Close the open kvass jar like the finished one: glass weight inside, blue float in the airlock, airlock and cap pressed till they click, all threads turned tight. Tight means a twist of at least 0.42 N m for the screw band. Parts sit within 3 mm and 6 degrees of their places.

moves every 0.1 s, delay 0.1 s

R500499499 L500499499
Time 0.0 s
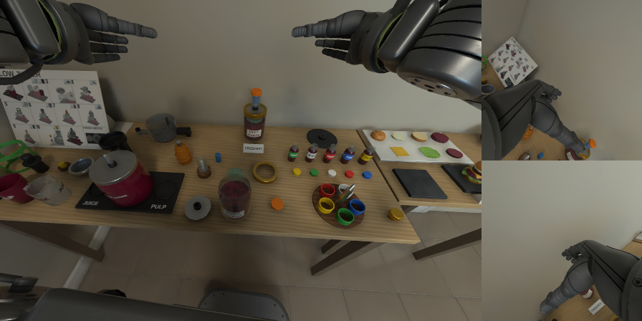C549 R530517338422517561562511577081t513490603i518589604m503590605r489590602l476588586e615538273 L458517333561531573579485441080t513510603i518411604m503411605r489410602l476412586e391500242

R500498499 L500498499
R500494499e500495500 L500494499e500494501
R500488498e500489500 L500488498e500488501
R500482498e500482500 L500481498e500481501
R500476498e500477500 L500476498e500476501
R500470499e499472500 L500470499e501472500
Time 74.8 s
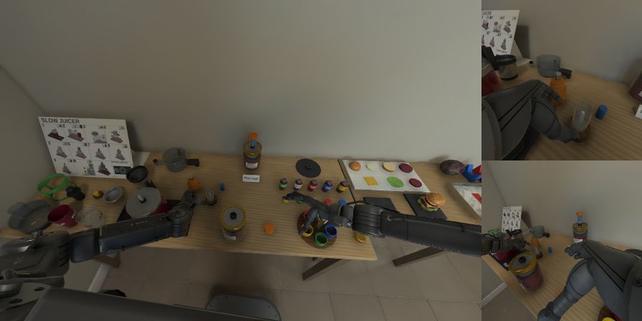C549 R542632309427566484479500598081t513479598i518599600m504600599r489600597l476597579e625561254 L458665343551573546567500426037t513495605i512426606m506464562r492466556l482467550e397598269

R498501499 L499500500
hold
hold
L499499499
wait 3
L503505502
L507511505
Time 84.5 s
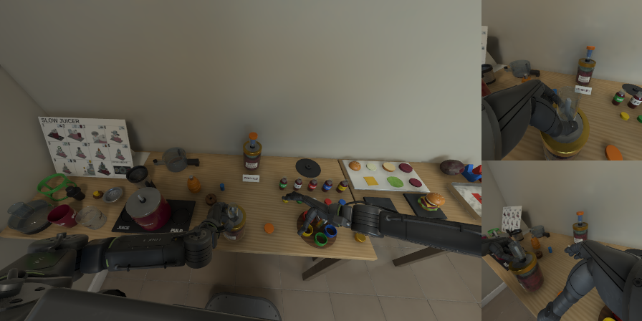C549 R541633309427566484479500598081t513479598i518599600m504600599r489600597l476597579e625562254 L493644315561573531546499411022t518486605i512440605m506462553r491464547l482465543e403604270

Lt496505500i500492500r500502505l500501504
Lm499500505r500501503l500501502
Lt498499500m499500505r500502503l501502503
Lr500500504l501501503
Lt499499500m500501503r500500504
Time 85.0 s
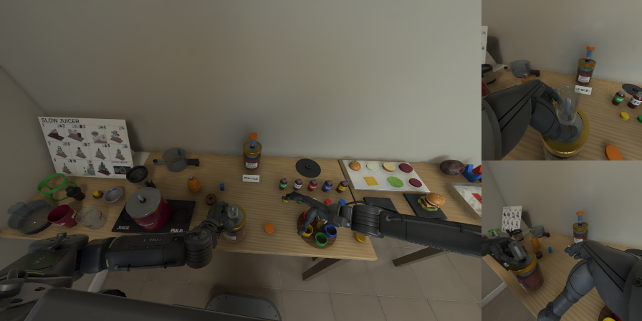C549 R541633309427566484479500598081t513479598i518599600m504600599r489600597l476597579e625562254 L493644315562573531546499411031t513491604i512431605m505463560r492467552l482467547e403604270

hold
Ll500500501
Lr500500501
hold
L496495498
L491487495
L483477491
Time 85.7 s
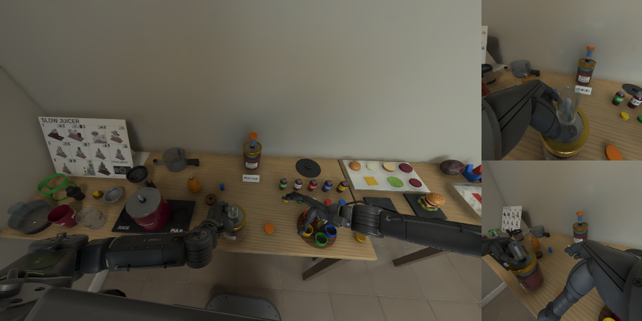C549 R541633309427566484479500598081t513479598i518599600m504600599r489600597l476597579e625562254 L493643315562573531546499411030t513490604i512431605m505464562r492466556l482467550e402603269

L477467488
L471466496501499499500
L467474511501498499500e472468499
L468491528t500496500i501504500e478470503
L474511541501498500500t500487499i501513499m500500498r500500498l500500499e489481506
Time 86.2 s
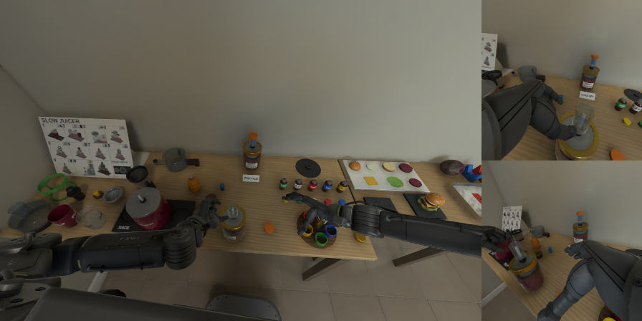C549 R541633309427566484479500598081t513479598i518599600m504600599r489600597l476597579e625562255 L483632315562572532547499412030t513490604i512432605m505464562r492466556l482467550e392592268

L480527548501498500500t500494500i500505500m500499500r500500499l501500500e499494507
L484536550501497500500t500503500i500496500r500500501e508504509
L487540550m500500501r500500501l500500501
L489542549500497500500i500496500
L490544548500497500500
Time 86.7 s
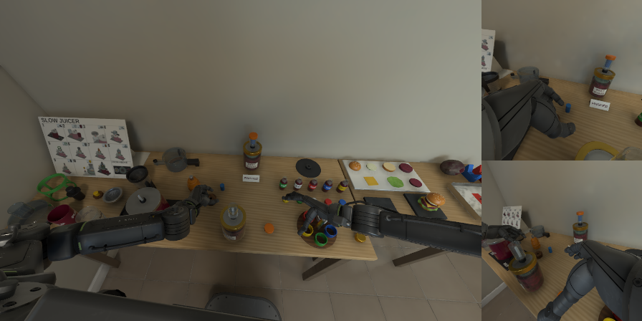C549 R541633309427566484479500598081t513479598i518599600m504600599r489600597l476597579e625562254 L475644335561572534549499413027t513488604i513433605m505463562r492466555l482467550e394593271

L491544548501497500500
L492543545501497500500e527518515
L493540542
L494534536
L496528529500498500500
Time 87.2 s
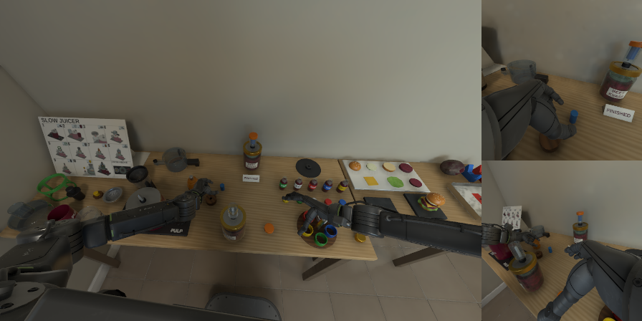C549 R541633309427566484479500598081t513479598i518599600m504600599r489600597l476597579e625562254 L471661354560571536552500415028t513489604i513433605m505463562r492466555l482467550e404600277

L497520519
L498511510
hold
L500501500
hold
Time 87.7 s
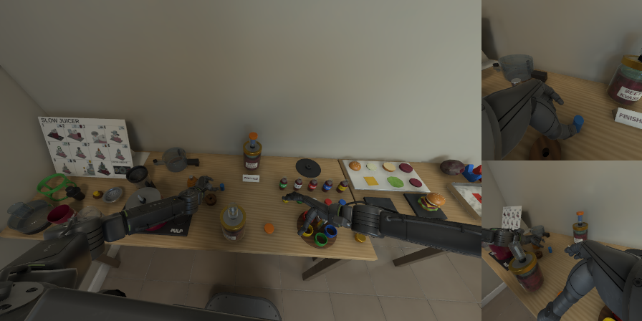C549 R541633309427566484479500598081t513479598i518599600m504600599r489600597l476597579e625562254 L470668361560571537553499416028t513489604i513433605m505463562r492466555l482467550e409602278

hold
hold
L503504501
L507508503
L511512505
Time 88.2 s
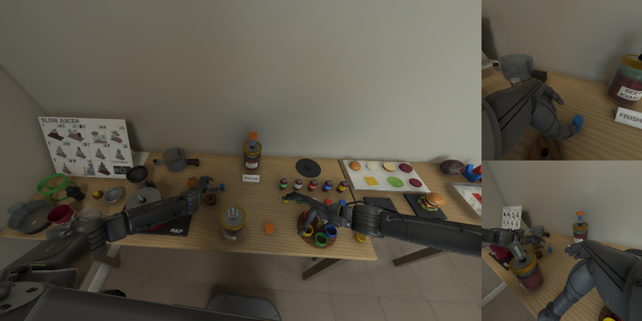C549 R541633309427566484479500598081t513479598i518599600m504600599r489600597l476597579e625562254 L471669362560571537554499416028t513489604i513433605m505463562r492466555l482467550e410603279

L512514506
L512514506
L511513505
L509510504
L507508503
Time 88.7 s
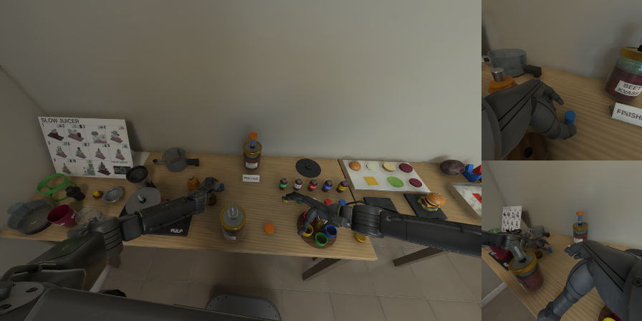C549 R541633309427566484479500598081t513479598i518599600m504600599r489600597l476597579e625562254 L476675364560571537553499415028t513489604i513433605m505463562r492466555l482467550e418607280

L504505502
hold
hold
hold
Lt500497500i500503500
Lt500494500i500505500
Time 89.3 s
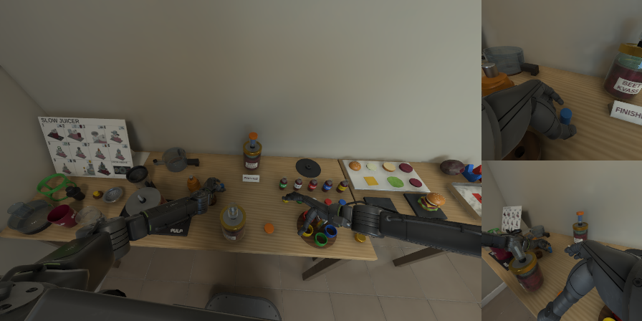C549 R541633309427566484479500598081t513479598i518599600m504600599r489600597l476597579e625562254 L477676365560571537554499416027t513488604i513434605m505463562r492466555l482467550e420608281

hold
Lt500496500i500505500
Lt500496500i500504500
Li500504500
Lt500496500i500504500
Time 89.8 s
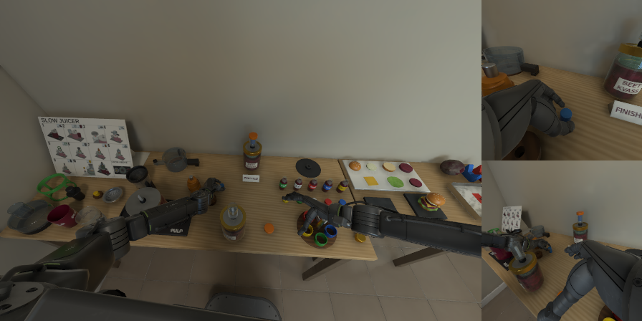C549 R541633309427566484479500598081t513479598i518599600m504600599r489600597l476597579e625562254 L477676365560571537554499416016t513481604i513441605m505464562r492466555l482467550e420608281

Lt500496500i500504500
Lt500496500i500505500
Lt500496500i500505500
Lt500496500i500505500
Lt500498499i500503499
Lt500493498i501507498m500500499r500500498l501500498
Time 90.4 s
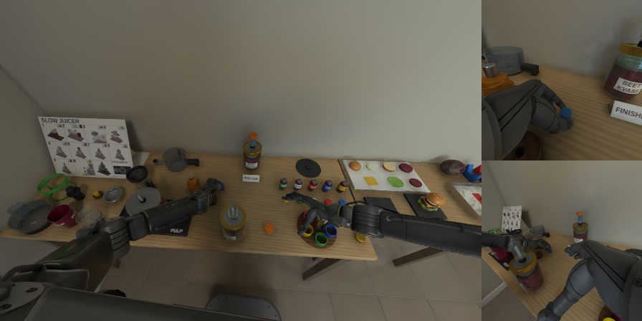C549 R541633309427566484479500598081t513479598i518599600m504600599r489600597l476597579e625562254 L477676365560571537554499416010t513477605i513446606m505464562r492466555l482467550e420608281

Lt500489496i501511496m500500497
Lt501488497r500500497l501500498
Lt501488497i502512496m500500497l501500498
L500498499t501492498i501507498m500500497r500500498
L499490499501501500500t501495499i501504499r500500498l500500498e494493505
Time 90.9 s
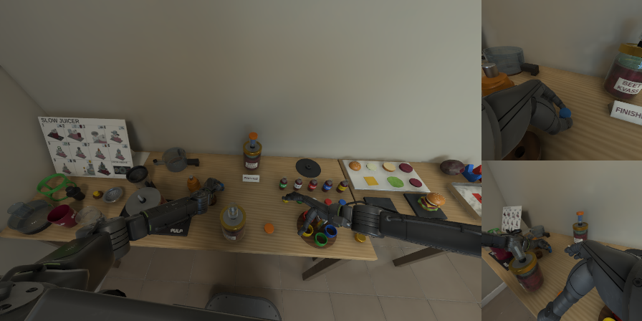C549 R541633309427566484479500598081t513479598i518599600m504600599r489600597l476597579e625562254 L477676365560571537554499416008t513476604i513447605m505463559r492466552l483467548e420608281

L499480499501503500500m500500497r500500498l500500498
L500467497500508500500t500495499r500499498
L502456493500512500500m500500499l500499499
L504447485500517500500i500506499
L507442476500520500500t500493498i500507498r499499499e460459506
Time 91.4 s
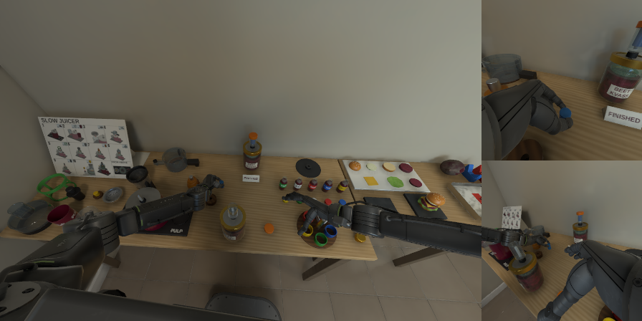C549 R541633309427566484479500598081t513479598i518599600m504600599r489600597l476597579e625562254 L478665364562571532546500411009t513476604i513446605m505463556r492466550l482467545e410600283

L509441467500521500500t501492498i501508498m500499499l500499499e460456504
L511442461500522500500t501491498i502510497m500499498r500499498
L513445457499522499500t501490498i502511497l500499499
L515447454499523499500t501488497i502512496l500500499
L515449452499523499500m500500499r500499499l500500499
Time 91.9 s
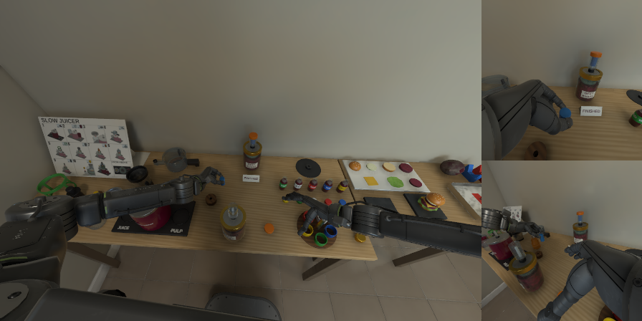C549 R541633309427566484479500598081t513479598i518599600m504600599r489600597l476597579e625562254 L483640348569571511516500401008t513476604i513447605m505462554r492465548l482465544e396583283

L516451450500523499500
L517453449500523499500i501511497
L517456448500522500500e486466499
L517463449500521500500e489470500
L515472453500519500500e494477501
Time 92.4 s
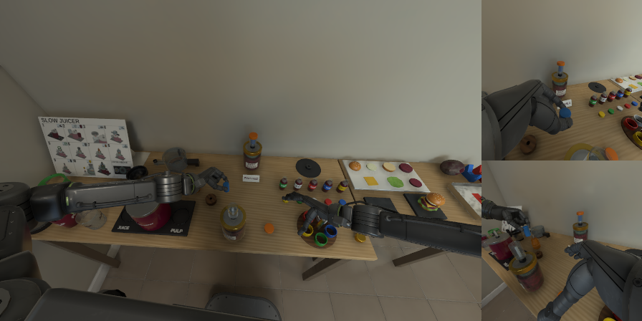C549 R541633309427566484479500598081t513479598i518599600m504600599r489600597l476597579e625562254 L489623329570571492488500401008t513476604i513447605m505462553r492464547l482465543e389569282

L512488463499515499500
L508501474499512499500
L505506485
L502505493500504500500
L501502497
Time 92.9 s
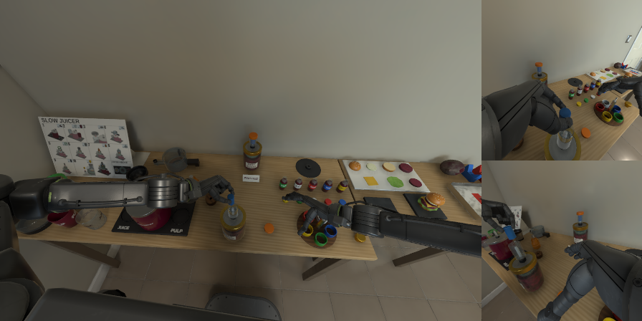C549 R541633309427566484479500598081t513479598i518599600m504600599r489600597l476597579e625562254 L493619316567571479470500404008t513476604i513447605m505462553r492464547l482465543e388567282

hold
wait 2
L500500499
L501501498
L501503497
L501505498
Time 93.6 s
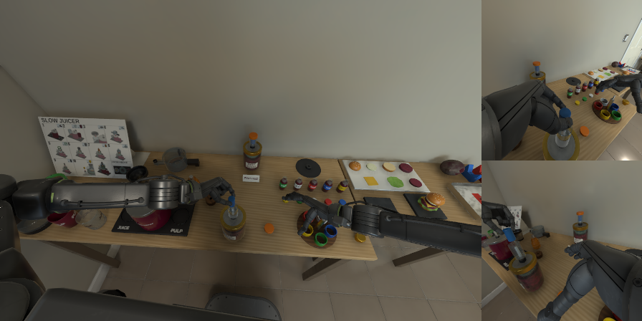C549 R541633309427566484479500598081t513479598i518599600m504600599r489600597l476597579e625562254 L494620316567571479470500405008t513476604i513447605m505462553r492464547l482465543e388568282

L501506498
L500506499
L500506498
L500506499
L500507499
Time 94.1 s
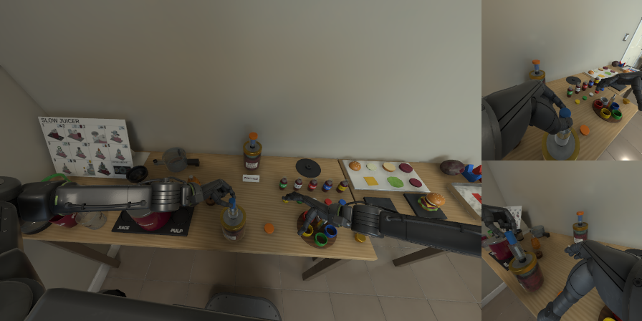C549 R541633309427566484479500598081t513479598i518599600m504600599r489600597l476597579e625562254 L494623316567571479470500405008t513476604i513447605m505462553r492464547l482465543e389569282

L500507499
L500507499
L500506499
L500506499
L499506498
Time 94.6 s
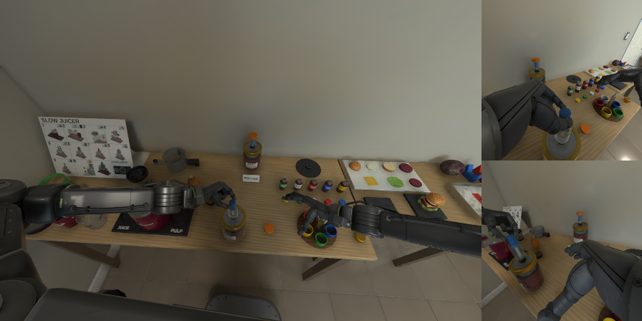C549 R541633309427566484479500598081t513479598i518599600m504600599r489600597l476597579e625562254 L494626316567571478470500405008t513476604i513447605m505462553r492464547l482465543e389571282

L499506499
L499506499
L500505499
L500504499
hold
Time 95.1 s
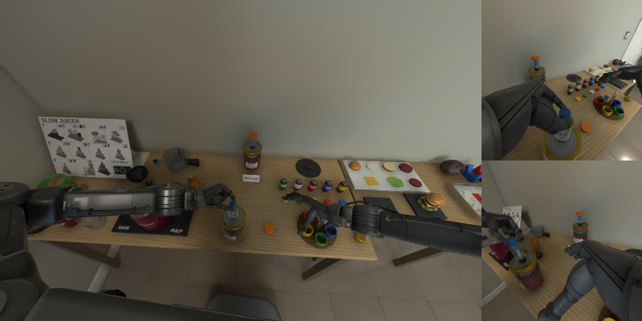C549 R541633309427566484479500598081t513479598i518599600m504600599r489600597l476597579e625562254 L494628316567571479470500405008t513476604i513447605m505462553r492464547l482465543e390573282

hold
hold
Lt501491498i502509497
Lt500497499i500503499
Lt500501500i500499500
Lt500501500
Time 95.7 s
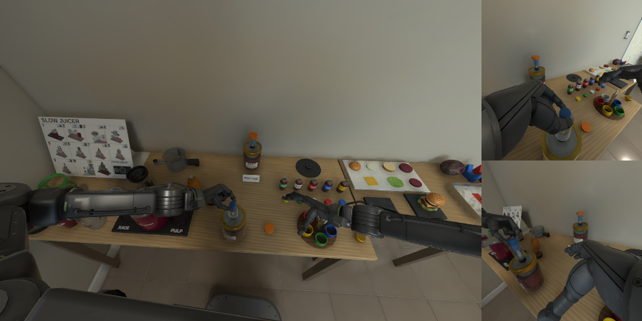C549 R541633309427566484479500598081t513479598i518599600m504600599r489600597l476597579e625562254 L494628316567571479470500405009t513477604i513446605m505462553r492464547l482465543e390573282

Lt500502500i500498500
Lt500502500i500498500
Lt500505500i500493500m500500501r500501501l500500501
Lt500505500m500501505r500500503l500501503
Lm500500505r500502505l500501502
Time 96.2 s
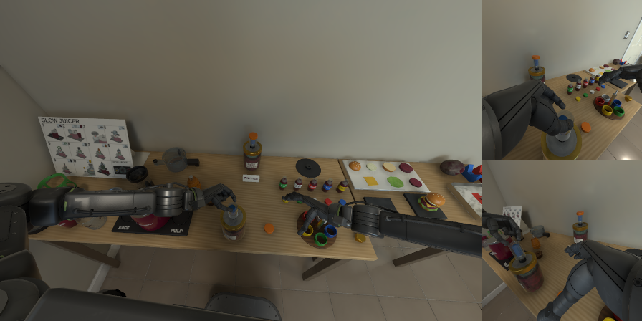C549 R541633309427566484479500598081t513479598i518599600m504600599r489600597l476597579e625562254 L494628316567571479470500405016t512481604i513441606m505463554r492464548l481465544e390573282

Lm500500505r500501503l501501504
Lm500500505r500502503
Lr500501503l501501503
Ll500501502
Lm500500501r500500502
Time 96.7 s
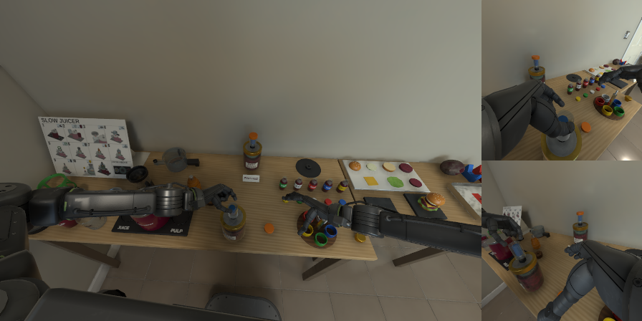C549 R541633309427566484479500598081t513479598i518599600m504600599r489600597l476597579e625562254 L494628316567571479470500405020t512483604i513438606m505463562r492466555l482467550e390573282

Ll500500501
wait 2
L499497494501500503500
L498495491502500506500
L498494490504500511500
L499495491505500516500
L500497492506500519500e511491518
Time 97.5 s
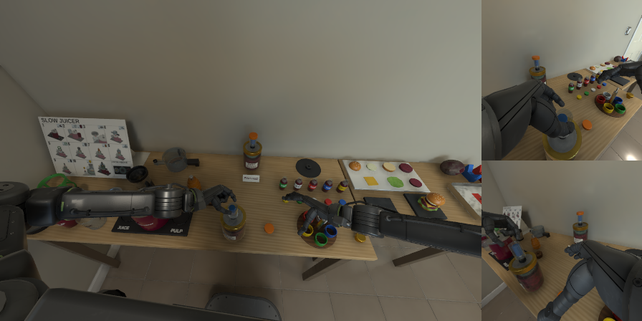C549 R541633309427566484479500598081t513479598i518599600m504600599r489600597l476597579e625562254 L493627314561577481470500405020t512483604i513438606m505463562r492466555l482467550e390572283

L501498493507500521500e515494521
L501499493507501522500
L501499493507501522500
L501499493506500520500
L500500494506500518500
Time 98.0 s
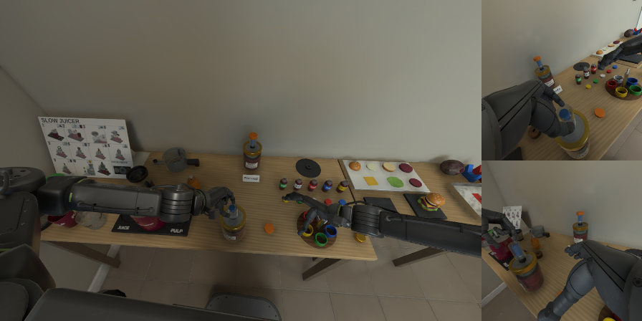C549 R541633309427566484479500598081t513479598i518599600m504600599r489600597l476597579e625562254 L493628311536593488470500405020t512483604i513438606m505463562r492466555l482467550e396570291

L500502495504500512500
L500506497
L500508498
L499508499
L499506499
